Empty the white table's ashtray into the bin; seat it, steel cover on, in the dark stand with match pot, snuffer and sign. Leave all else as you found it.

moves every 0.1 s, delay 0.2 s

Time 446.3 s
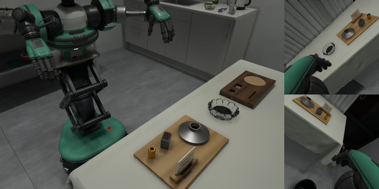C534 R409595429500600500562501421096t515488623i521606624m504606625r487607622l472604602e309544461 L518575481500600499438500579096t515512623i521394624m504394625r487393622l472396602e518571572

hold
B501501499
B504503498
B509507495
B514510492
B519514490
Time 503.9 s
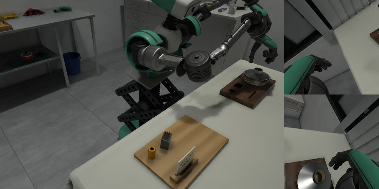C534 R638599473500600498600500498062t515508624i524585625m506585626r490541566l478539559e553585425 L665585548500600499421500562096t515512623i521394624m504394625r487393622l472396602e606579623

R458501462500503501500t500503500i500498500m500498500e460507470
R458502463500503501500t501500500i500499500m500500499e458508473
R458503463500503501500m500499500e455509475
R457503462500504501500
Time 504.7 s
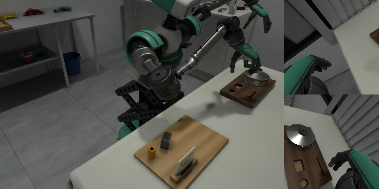C534 R604599442501600499599499487057t516511624i524583625m506583626r490541566l478539559e519591404 L665585548500600499421500562096t515512623i521394624m504394625r487393622l472396602e606579623

R458503462500504500500t500502500i500498500m500499500
R458503463500503500500t499500500i500499500
R457502463500503501500t500502500i500499500m500498500
R458501462501504501500t499500500m500499500
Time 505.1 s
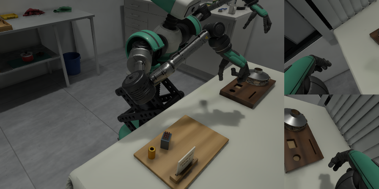C534 R586600427501600499598499482054t516513624i524581625m506581626r490541566l478539559e496594402 L665585548500600499421500562096t515512623i521394624m504394625r487393622l472396602e606579623

R458501462500504500500t500503500i500498500m500498500
R458502462500504500500t500501500i500499500m500500499
R457502463500504500500t500502500i500499500m500498500
R458502462500504500500t500499500m500499500
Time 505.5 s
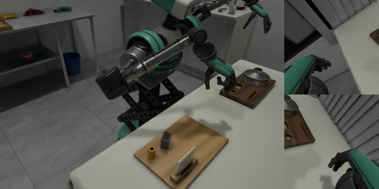C534 R568601411501600499597499477051t515514624i524580625m506580626r490541566l478539559e472593407 L665585548500600499421500562096t515512623i521394624m504394625r487393622l472396602e606579623

R458501462500504500500t500501500i500499500
R458501462500504500500t499500500e468489527
R458502463500504501500t500502500i500499500m500499500e474493524
R458502462500503501500t500501500i500499500e479495521
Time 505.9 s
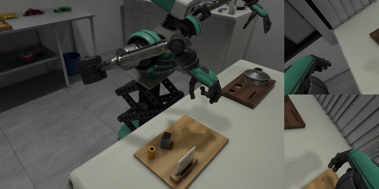C534 R551602396501600500596499472050t515515624i524580625m506579625r490541566l478539559e453586419 L665585548500600499421500562096t515512623i521394624m504394625r487393622l472396602e606579623

R458503463500504501500t500502500i500499500m500499500e483495519
R459503464499504500500t500501500i500499500e487497516
R462506466499504500500i500499500
R466509470500503500500i500499500
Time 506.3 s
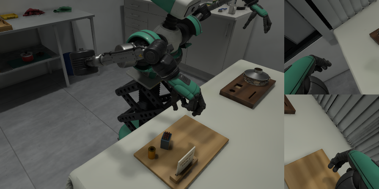C534 R533603381500600500594500467047t515516624i524578625m506578625r490541566l478539559e444583428 L665585548500600499421500562096t515512623i521394624m504394625r487393622l472396602e606579623

R475516478
R487522488
R495521496499501501500
R499511500
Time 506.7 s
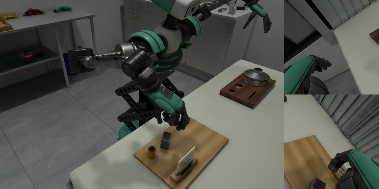C534 R521608370501600501593500464046t515516624i524578625m506578625r490541566l478539559e440583433 L665584548500600499421500562096t515512623i521394624m504394625r487393622l472396602e606579623

hold
hold
hold
R500508501500499500500t500502500i500499500m500499500
R500517502500498500500t500507499i500496499m500497499r500500499l501500499
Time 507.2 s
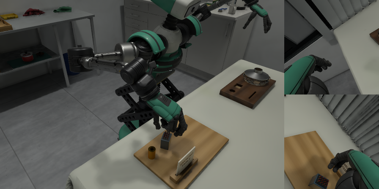C534 R521613370500600500593500463046t515516624i524578625m506578625r490541566l478539559e439582434 L665585548500600499421500562096t515512623i521394624m504394625r487393622l472396602e606579623

R500521502500498500500t500501500i500499500m500499500r500499500l501500500
R500520501t500506500i500497500m500497500r500500499l500500499
R500517500500499500500t500500501i500499500m500499500r500500501l500500501
R500513500t500503500i500498500m500498500
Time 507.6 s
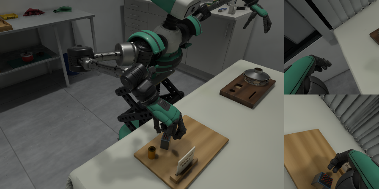C534 R521618370500600500594500465040t515520624i524575625m506576625r490541565l479539559e439582435 L665585548500600499421500562096t515512623i521394624m504394625r487393622l472396602e606579623

R500507500t501511498i500494499m500494499r500500498l500500499
Rt500499500i500499500m500498500r499500500l500499500
Rr500500501
Rt499499501i500499501m500499501l500500501
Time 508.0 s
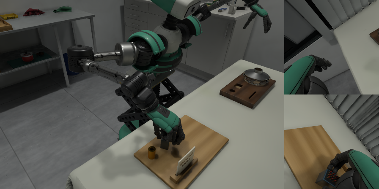C534 R521624370500600500594500466033t515524624i524573625m506573625r490541565l479539559e438582436 L665585548500600499421500562096t515512623i521394624m504394625r487393622l472396602e606579623

Rt500504500i500496500m500496500
hold
Rt500505500i500495500m500495500
Rt500504500i500496500m500496500
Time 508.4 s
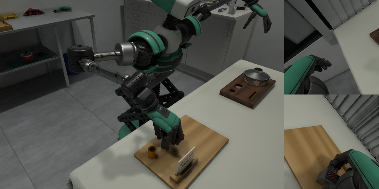C534 R521624370500600500594500466030t515525625i524570625m506570625r490540566l478539560e438582436 L665585548500600499421500562096t515512623i521394624m504394625r487393622l472396602e606579623

Rt500501500i500501500m501500500
Rt501509497i500498499m500497498r500500499l501500499
Rt502517495i499494498m500494497r500500497l501500497
Rt502521493i499490497m499490496
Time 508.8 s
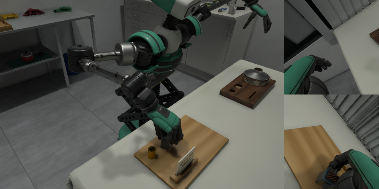C534 R521624370500600500594500466026t515527625i524568625m507568625r490541566l478539560e438582436 L665585548500600499421500562096t515512623i521394624m504394625r487393622l472396602e606579623

Rt501519494r500500497l501500497
Ri499489497m499489496r500500497l501500497
hold
R500500500t502519494m500490497r499500497l500500498
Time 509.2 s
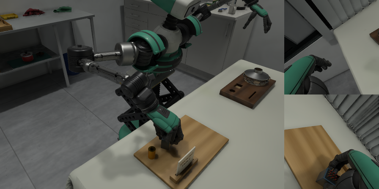C534 R521624370500600500594500466023t515529624i524567625m506567625r491540563l479539556e438582436 L665585548500600499421500562096t515512623i521394624m504394625r487393622l472396602e606579623

Ri498490498r499500497l500500498
hold
Rr500501497l500501498
hold
hold
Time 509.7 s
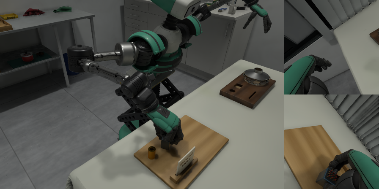C534 R521624370500600500594500466023t515529624i523567625m507567625r490540559l479539553e438582436 L665585548500600499421500562096t515512623i521394624m504394625r487393622l472396602e606579623

R500489500
R502478502i499490497r500501499l500501499
R510473511500501500500
R521476521500502500500
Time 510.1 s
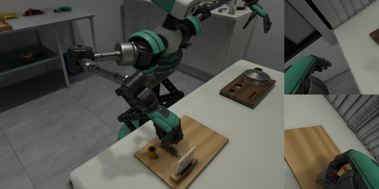C534 R521623370500600500594500466023t515529624i523567625m507567625r490541557l479540552e438582436 L665585548500600499421500562096t515512623i521394624m504394625r487393622l472396602e606579623

R532483531500504500500r500502499l500501500
R539490537500505500500e505501492
R542495541500505499500
R543497541500505499500
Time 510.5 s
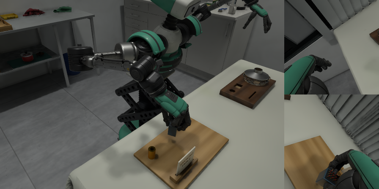C534 R528613378500600500593500463023t515529624i523567625m507567625r490542556l478541551e439581435 L665585548500600499421500562096t515512623i521394624m504394625r487393622l472396602e606579623

R543499542501506500500
R543499542501506500500
R543499541500505499500
R542499541500505499500
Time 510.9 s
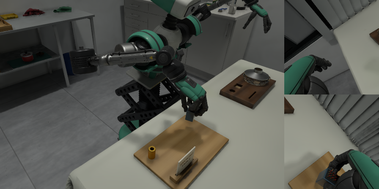C534 R546612394500600499590500456023t515529624i523567625m507567625r490543556l478542551e444582428 L665585548500600499421500562096t515512623i521394624m504394625r487393622l472396602e606579623

R542499542501505500500
R543499542501505500500e569527463
R543499542500505500500e576524470
R543498542499505500500e580517479
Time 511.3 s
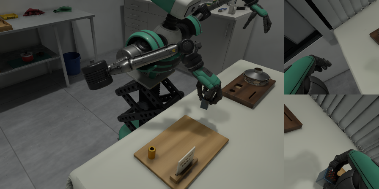C534 R563611411501600499586499449023t515529624i523567625m507567625r490543556l478542551e462590412 L665585548500600499421500562096t515512623i521394624m504394625r487393622l472396602e606579623

R542499543500506500500e582511488
R543499543500506500500e579502497
R542499542500505500500e571489504
R542498542500505500500e561473509
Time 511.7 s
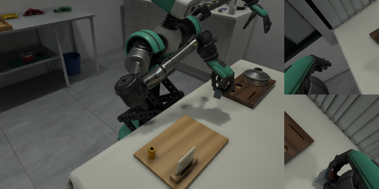C534 R581611428501600498581498442023t515529624i523567625m507567625r490543556l478542551e494598402 L665585548500600499421500562096t515512623i521394624m504394625r487393622l472396602e606579623

R541498542500505500500e555465514
R541498541500505499500e551462520
R538500538500505499500e544463523
R535502534500506499500e540472525
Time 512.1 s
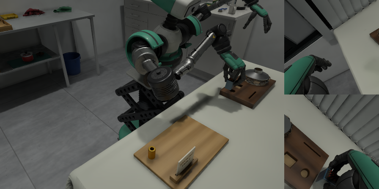C534 R599610445500600498576498436023t515529624i523567625m507567625r490543556l478542551e521589405 L665585548500600499421500562096t515512623i521394624m504394625r487393622l472396602e606579623

R528505528500504499500
R521510521
R512515511
R504516504
